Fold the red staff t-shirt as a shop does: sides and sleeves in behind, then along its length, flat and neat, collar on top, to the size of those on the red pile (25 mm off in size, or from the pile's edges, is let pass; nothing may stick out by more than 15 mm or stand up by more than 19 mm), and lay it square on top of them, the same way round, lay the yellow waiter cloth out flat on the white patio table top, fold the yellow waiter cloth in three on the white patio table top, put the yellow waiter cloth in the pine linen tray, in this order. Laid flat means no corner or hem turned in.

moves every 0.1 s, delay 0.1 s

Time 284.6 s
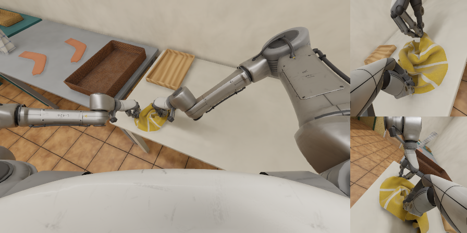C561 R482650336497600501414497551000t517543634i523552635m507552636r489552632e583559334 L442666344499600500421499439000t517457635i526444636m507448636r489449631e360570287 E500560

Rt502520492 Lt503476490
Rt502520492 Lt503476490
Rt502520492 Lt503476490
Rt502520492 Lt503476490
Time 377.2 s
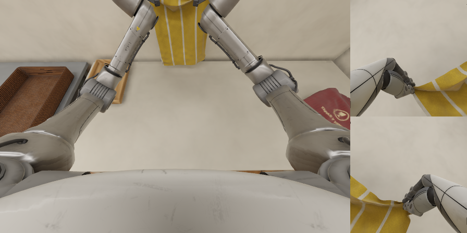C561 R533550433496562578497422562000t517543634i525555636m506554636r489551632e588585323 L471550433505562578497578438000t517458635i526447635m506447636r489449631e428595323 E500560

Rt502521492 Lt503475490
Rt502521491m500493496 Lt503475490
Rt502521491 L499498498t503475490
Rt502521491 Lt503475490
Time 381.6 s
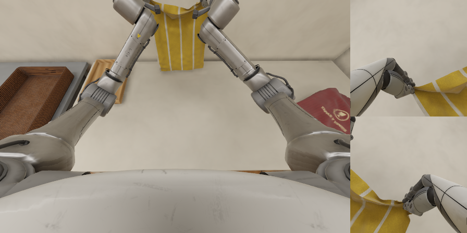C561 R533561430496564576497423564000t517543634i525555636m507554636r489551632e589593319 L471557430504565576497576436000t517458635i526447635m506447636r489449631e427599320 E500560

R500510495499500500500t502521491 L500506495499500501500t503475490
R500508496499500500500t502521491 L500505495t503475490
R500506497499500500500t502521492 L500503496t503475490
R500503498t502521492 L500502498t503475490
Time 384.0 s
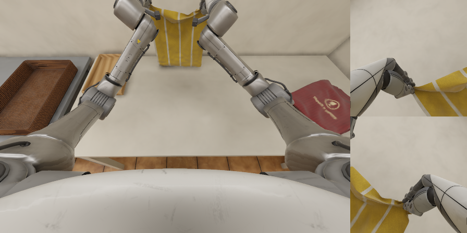C561 R533565429496565576496424565000t517543634i525555636m507554636r489551632e589596320 L471559429504565576496576435000t517458635i526447635m506447636r489449631e426601322 E500560

Rt502521492 Lt503475490
Rt502521492 Lt503475490
Rt502521492 Lt503475490
Rt502521491 Lt503475490
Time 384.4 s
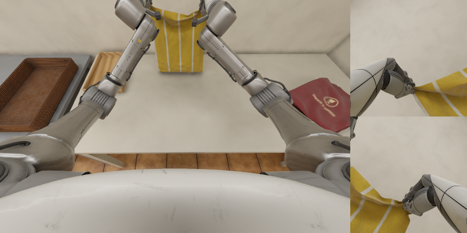C561 R533567428496566575496425566000t517543634i525555636m507554636r489551632e589595316 L471562429504566575496575434000t517458635i526447635m506447636r489449631e427601318 E500560

Rt502521491 Lt503475490
Rt502521491 Lt503475490
Rt502521491 Lt503475490
Rt502521492 Lt503475490
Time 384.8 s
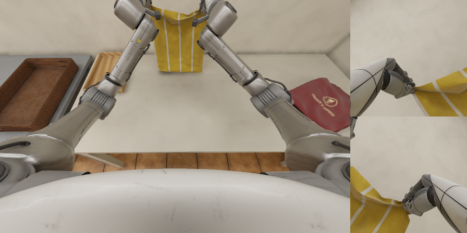C561 R533566429496566575497424565000t517543634i525555636m507554636r489551632e589596318 L471560429504565576496576435000t517458635i526447635m506447636r489449631e426601319 E500560

Rt502521492 Lt503475490
Rt502521491 Lt503475490
Rt502521491 Lt503475490
Rt502521491 Lt503475490
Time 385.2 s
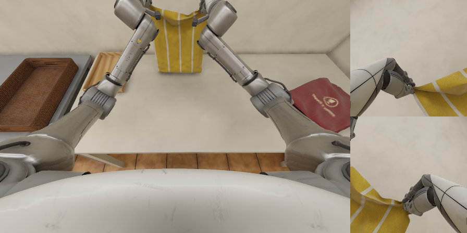C561 R533566428496566575497424565000t517543634i525555636m507554636r489551632e589596318 L471560429504565576496576435000t517458635i526447635m506447636r489449631e426601319 E500560

Rt502521491 Lt503475490
Rt502521492 Lt503475490
Rt502521492 Lt503475490
Rt502521492 Lt503475490
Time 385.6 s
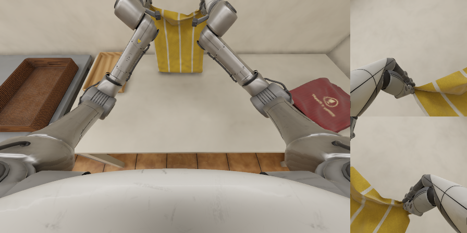C561 R533566428496566575497425566000t517543634i525555636m507554636r489551632e589596318 L471560429504565576496576435000t517458635i526447635m506447636r489449631e426601319 E500560

Rt502521491 Lt503475490
Rt502521491 Lt503475490
R500500497t502521491 L500500497t503475490
R500501494499500500500t502521491 L500502494499500500500t503475490
R500503489t502521492 L500504489498500500500t503475490
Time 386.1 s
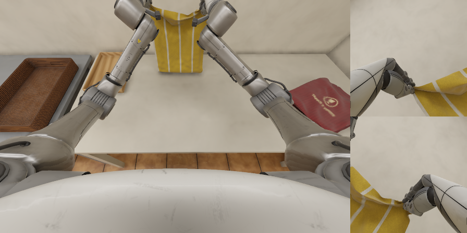C561 R533566428496566575497425566000t517543634i525555636m507554636r489551632e590596317 L471561428504566575496576435000t517458635i526447635m506447636r489449631e426602318 E500560

R499506485498500500500t502521492 L499506484498500500500t503475490
R500509481497501500500t502521492 L499508480497500500500t503475490
R500509479496501499500t502521491 L500510477496500500500t503475490
R499511478496500499500t502521491 L500511476496500500500t503475490
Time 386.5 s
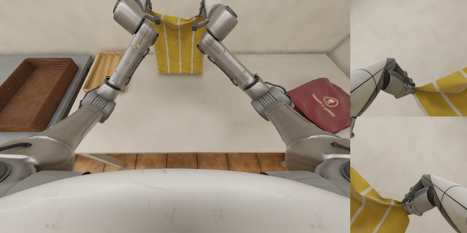C561 R533570421496568573497427568000t517543634i525555636m507554636r489551632e591599314 L471564421504568573496573432000t517458635i526447635m506447636r489449631e425606315 E500560

R499511478496500500500t502521491 L500513477496500500500t503475490
R500512478496500500500t502521491e506506493 L501513478496500500500t503475490
R500512479496500499500t502521491 L500513478496500500500t503475490
R500512479496500499500t502521492 L500513478496500500500t503475490
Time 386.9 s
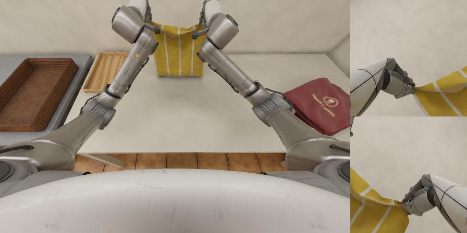C561 R533575412496572569497431572000t517543634i525555636m507554636r489551632e594603310 L471570411504572569496569428000t517458635i526447635m506447636r489449631e424611310 E500560

R499513479496500500500t502521492 L500514478496500501500t503475490e495508491
R499513479496500500500t502521492 L500514478496500501500t503475490
R500514479495500499500t502521491 L500514478496500500500t503475490
R500514480496500499500t502521491 L500514478495500500500t503475490
